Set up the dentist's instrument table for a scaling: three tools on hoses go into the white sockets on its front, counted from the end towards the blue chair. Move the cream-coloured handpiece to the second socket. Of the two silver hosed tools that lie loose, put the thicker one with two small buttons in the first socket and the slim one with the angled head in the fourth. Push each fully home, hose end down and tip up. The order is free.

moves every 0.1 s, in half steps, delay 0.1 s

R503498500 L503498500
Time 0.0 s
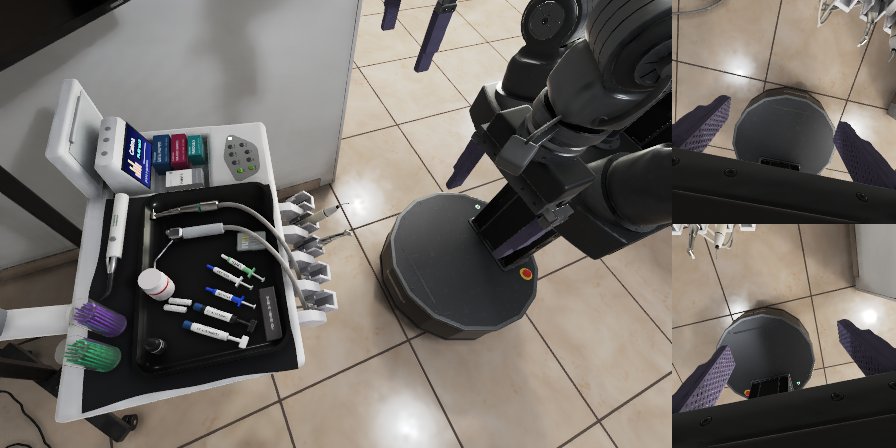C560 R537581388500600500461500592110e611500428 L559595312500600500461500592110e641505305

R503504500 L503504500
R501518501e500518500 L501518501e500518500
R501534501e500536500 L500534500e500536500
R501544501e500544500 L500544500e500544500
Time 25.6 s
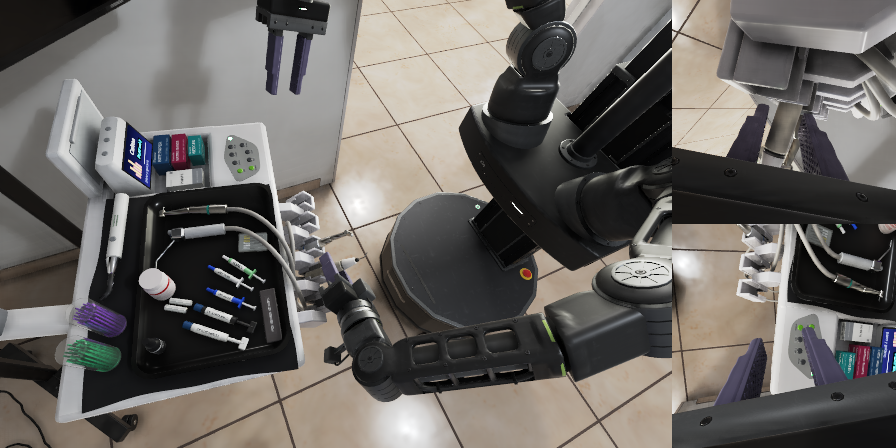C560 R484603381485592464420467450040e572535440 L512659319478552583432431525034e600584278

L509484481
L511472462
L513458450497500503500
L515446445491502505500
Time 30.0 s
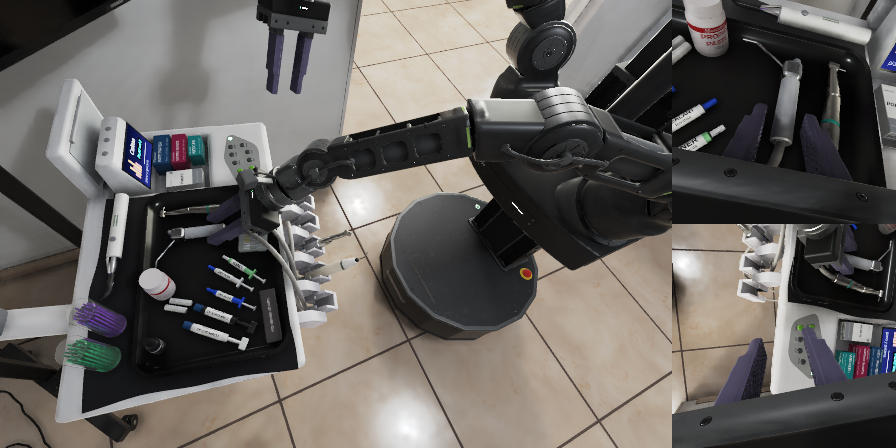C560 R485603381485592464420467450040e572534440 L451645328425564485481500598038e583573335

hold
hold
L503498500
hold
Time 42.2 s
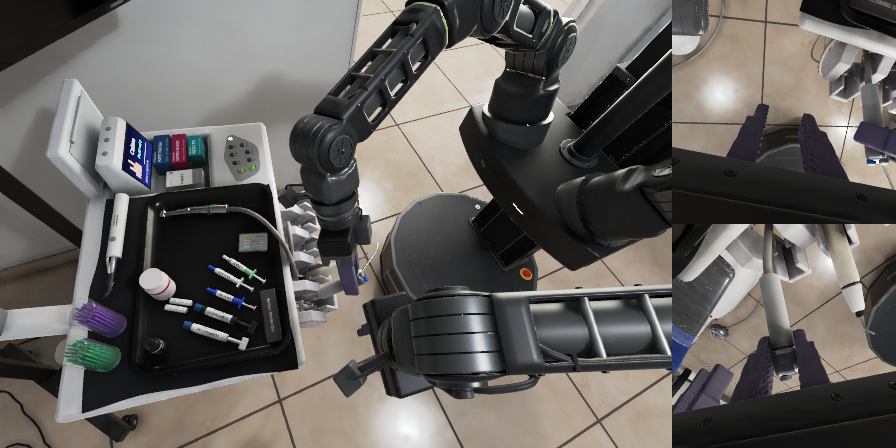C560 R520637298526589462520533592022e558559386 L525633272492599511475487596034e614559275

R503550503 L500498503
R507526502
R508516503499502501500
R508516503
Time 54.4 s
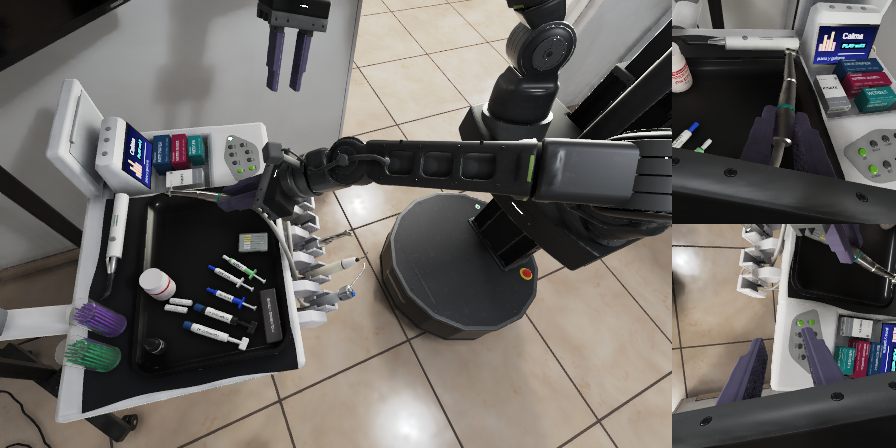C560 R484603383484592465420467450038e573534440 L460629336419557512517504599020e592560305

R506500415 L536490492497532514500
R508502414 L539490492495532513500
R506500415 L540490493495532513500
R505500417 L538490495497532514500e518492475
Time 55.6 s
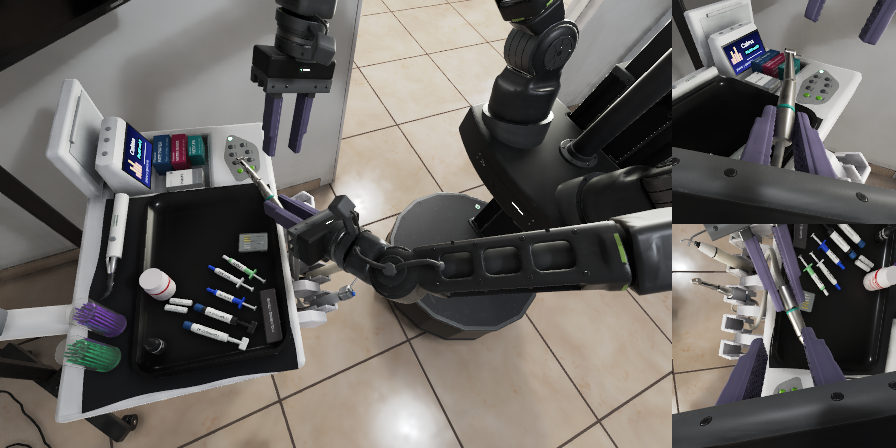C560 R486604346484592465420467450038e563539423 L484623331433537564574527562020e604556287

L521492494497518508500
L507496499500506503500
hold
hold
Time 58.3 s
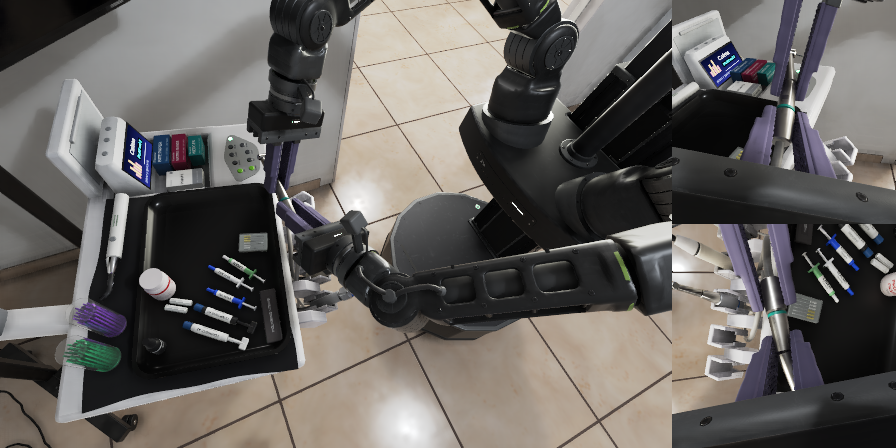C560 R483622339484592465420467450016e557546418 L489622330441535573580533550020e604558286

hold
hold
hold
L512492486
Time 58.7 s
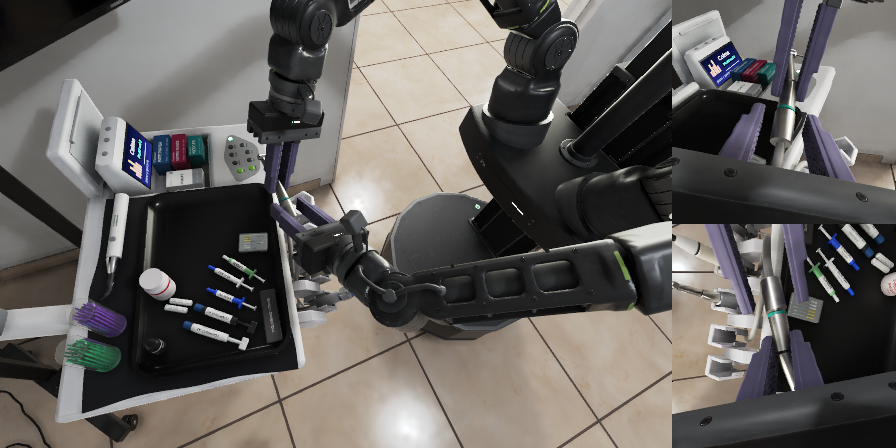C560 R483622339484592465420467450016e557546418 L489622330441535573580533550042e604558286

L530482464
L540478455500496497492
L536484462499492493500
R504500502500508497500 L527492473499490487500
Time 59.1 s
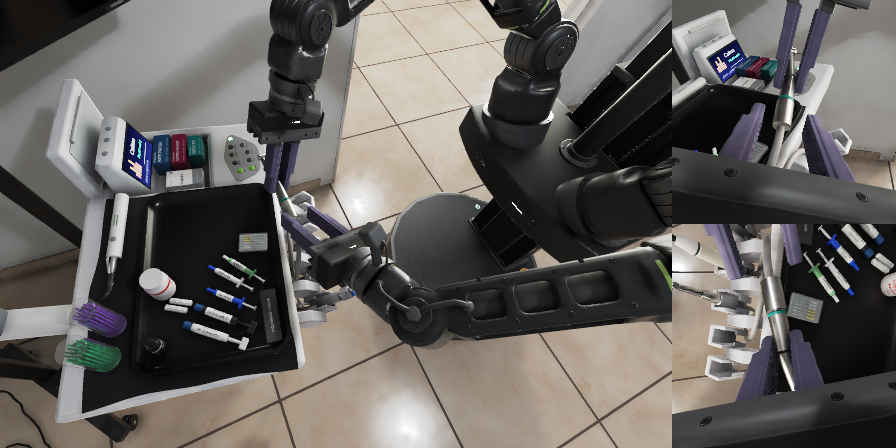C560 R483622339484592465420467450016e557546418 L495619322439536571579531552042e609554283

R508502503500520489500 L521500481499486482500
R513504505499528482500 L516506485499482479500
R513504505498530480500 L515508489499480479500
R513504505499532482500 L514510492498478477500
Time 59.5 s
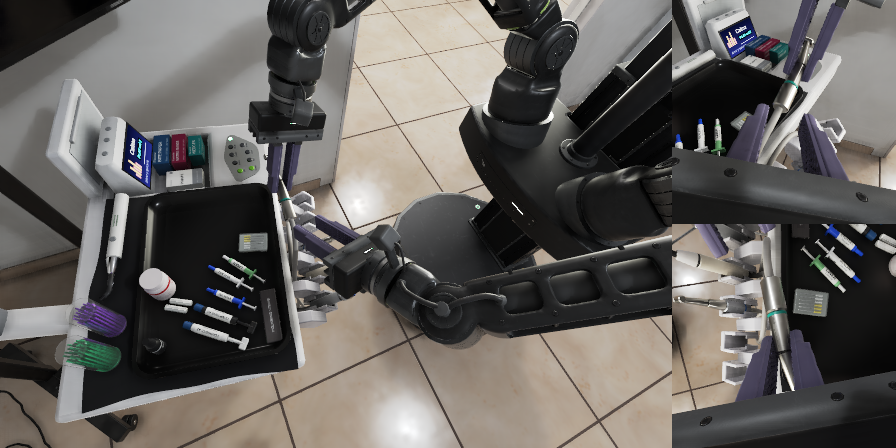C560 R485623339488594467410476463016e557546417 L499619318437545564576520561034e614547285

R513504505499532482500 L514510492497478476500
R513504505499530482500 L513510493498478474500
R513504505499530482500 L512512495498478474500
R514504503499530482500 L513512496498476474500
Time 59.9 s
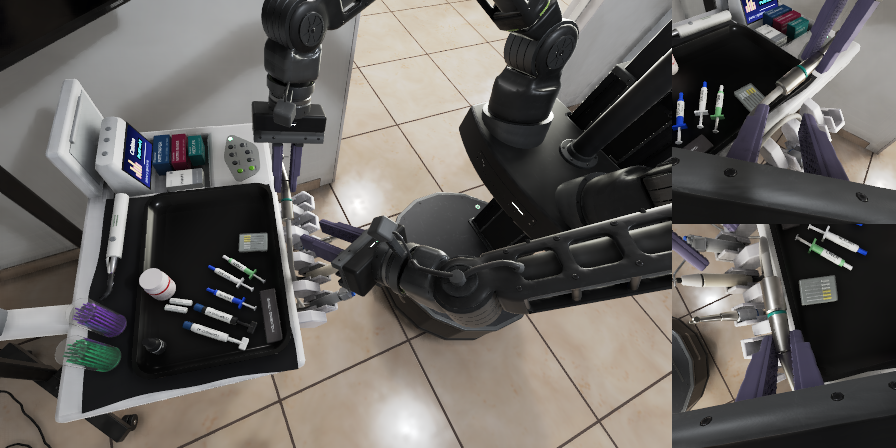C560 R487624340494595469402490486016e557547415 L501622316436557552567508574034e616540290

R513506505501530480500 L513512496498476474500
R513504505501532480500 L513514496498476474500
R511504503499532482500 L513514496498476474500
R513504505499530482500 L513512496500476473500
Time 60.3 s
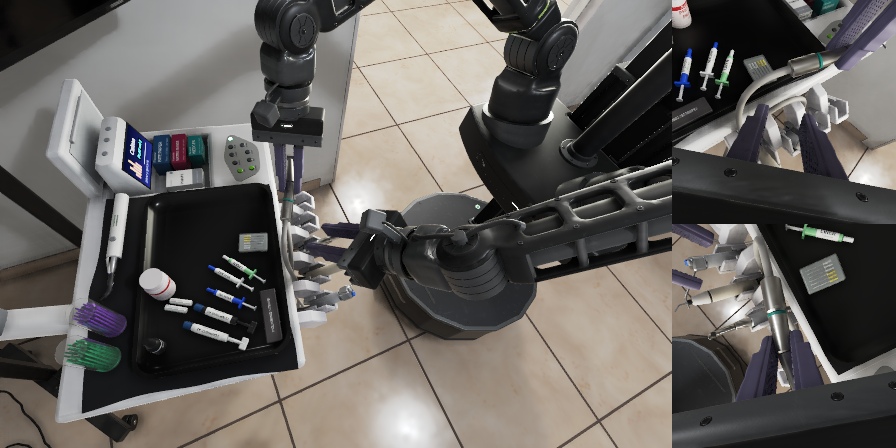C560 R490625341502595470401505510016e556548413 L504625315440569540553496585034e617535298

R514504503499530482500 L513512496498476472500
R514504503499530482500 L514514498497476473500
R513504502499530482500 L514514498498476474500
R511504503499530482500 L516514496500476473500e476502557
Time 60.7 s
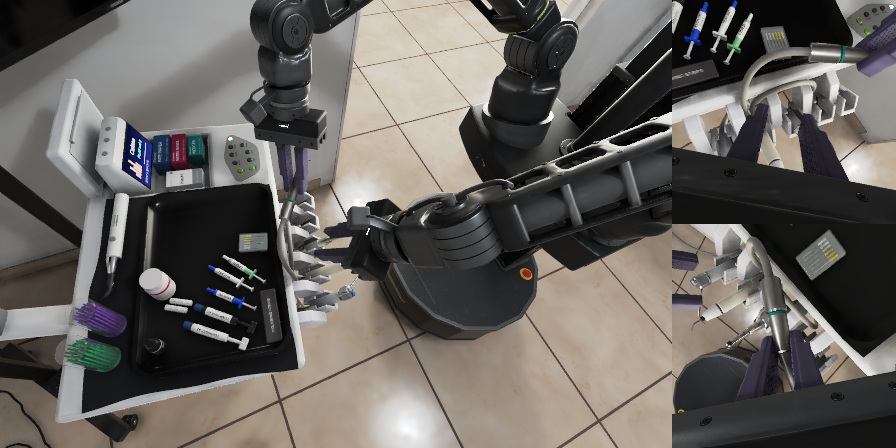C560 R492627342508595469407519532016e555549412 L507628315449581529535488593034e614532309

R511504503501532480500 L514512495500476473500e472508564
R511502503501532480500 L514510498498476474500e472512564
R513502502499530482500 L516512496497476473500e469518561
R514504503499530482500 L516512496497476473500e468524557
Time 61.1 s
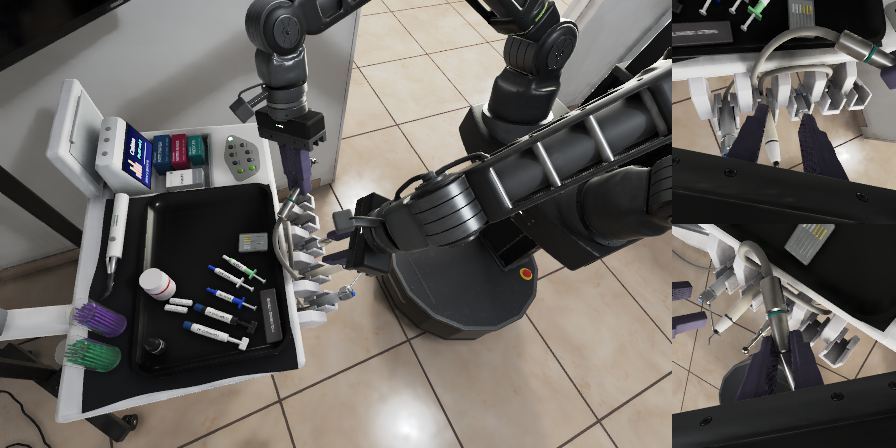C560 R495628343515593466422532553016e554551412 L510631314462590521514483598034e609533321

R514504503499530482500 L514512498498476474500e468530554
R511504503499530482500 L516512499498476474500e465536548
R511504503499532482500 L517512498498476474500e466540542
R513504502501532480500 L517512498500476473500e465544535
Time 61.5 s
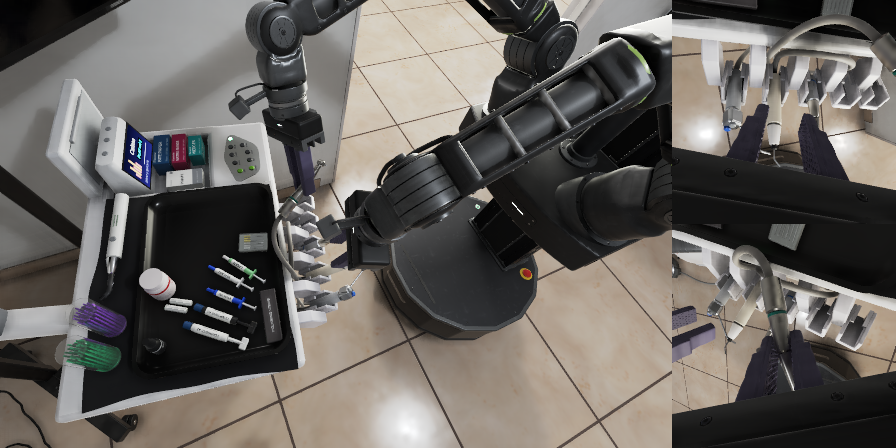C560 R497629343520590462441542569016e554551414 L513634313478596514492484598034e602539333

R511502500501530480500 L517510498500476473500e463548528
R511502500499530482500 L513508499498482480500e472540517
R511504503499532482500 Le487520507
R511502503499532482500 L506500500501498499500
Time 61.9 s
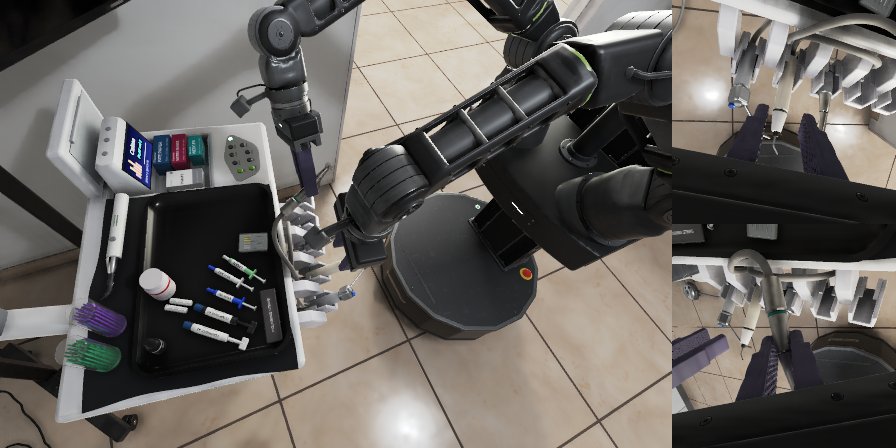C560 R499630344524587457466549580016e554551416 L515637313492599511475488596034e596547340

R511502500499530482500 L503498500
R511504500501530480500 L501498499500500500500
R510504502501532480500
R510504502499532482500
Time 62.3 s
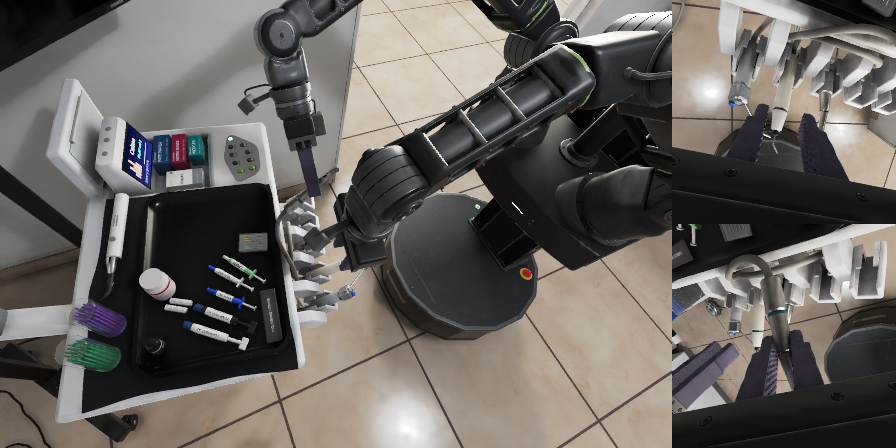C560 R502631344526583451494552585016e554550418 L515636313493599511474487596034e595548340

R510504502498530483500
R510504499498530483500
R508506500496530484500
R510508502495530483500
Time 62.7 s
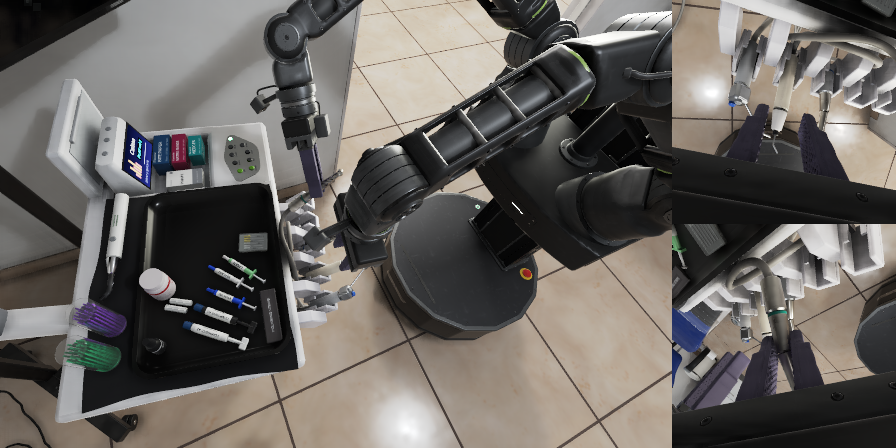C560 R503633344524579443521553582016e555548421 L515636313492599511474487596034e595548340

R510508502494530484500
R507510502492530486500
R507514499489528488500e504500531
R506520497486528491500e503504536
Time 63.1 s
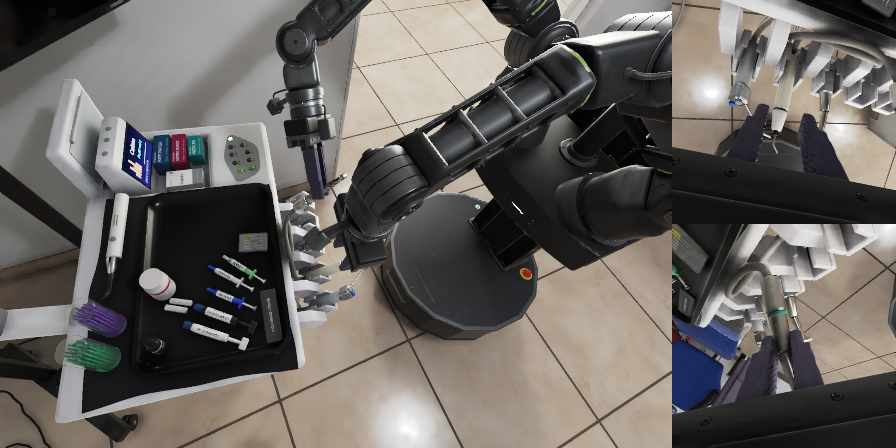C560 R505635344520572433544554572016e557547426 L515636313492599511474487596034e595548340

R506522497482528495500
R504524499478528496500
R504528499478528496500
R503524500483522496500
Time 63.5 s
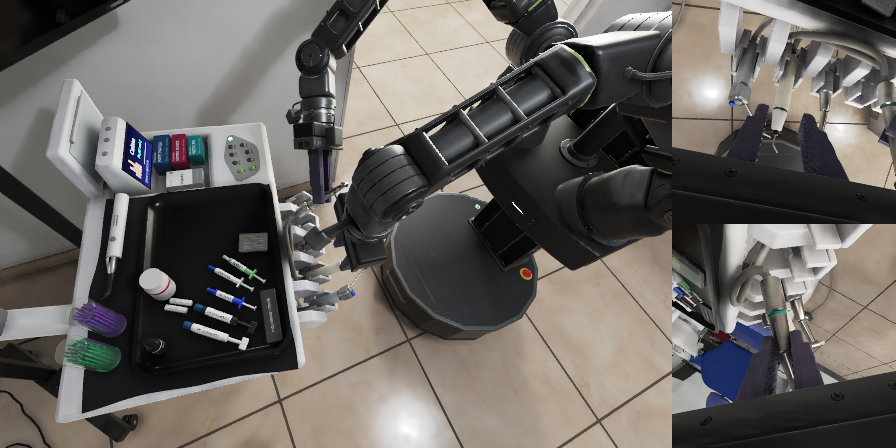C560 R506640343507559420559562551016e557548435 L515636313492599511474487596034e595548340

R503516503
hold
R503508500504502496500 L501500499
hold
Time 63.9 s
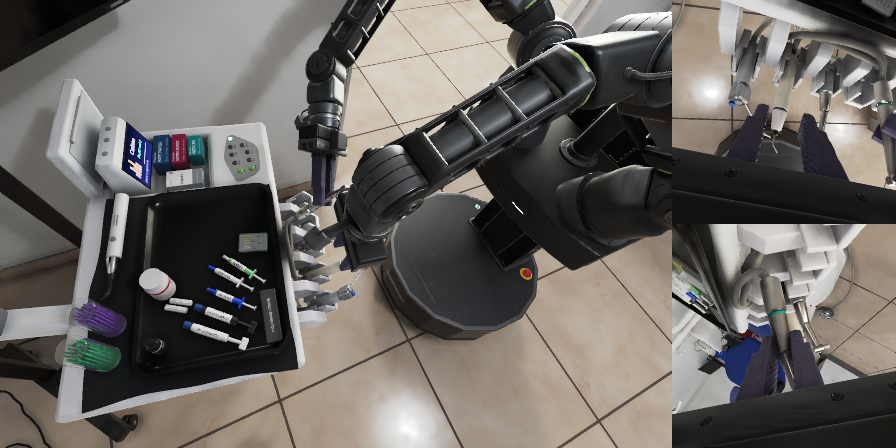C560 R506641343502554416562566543016e557551441 L515636313492599511474487596034e595548340

R503508503
R503508503
L503504500
L503530503500500506500
L502558509498500513500e500506527
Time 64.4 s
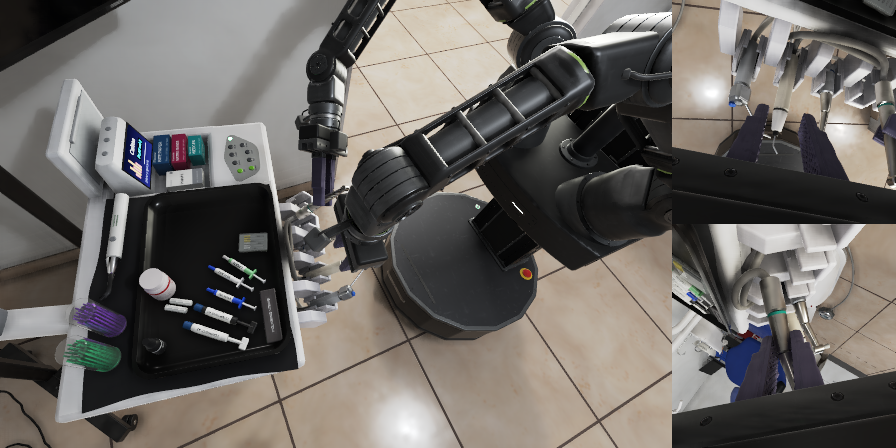C560 R506641343501554416562566543016e557551441 L515638313492599511474487596034e595548340

L502568509498500515500e500510533
L503566506498500515500
R504514502504502496500 L503554503498500510500
R506520503 L500542503
